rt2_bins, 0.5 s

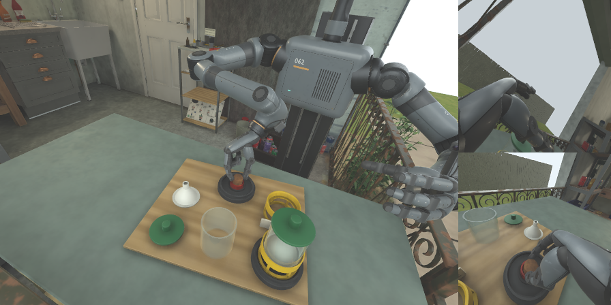R 533 -40 862, 29 30 -91, 62 -78 -6, 13, tips 16 25 124, 25 65 125, 6 45 64, -13 42 57. L 573 252 1072, 29 -96 -1, -88 -26 -39, 96, tips 17 13 122, 29 -106 124, 6 -107 125, -18 -107 121. Camera 947 170 1286, -69 -41 -60, -57 82 9

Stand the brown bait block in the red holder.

0 128 128 122 128 128 128 255 129 128 128 128 128 128 128 128 128 128 129 128 128 128 128 128 128 128 0 128 128 128 128 128 128 128 128 128 128 128 128
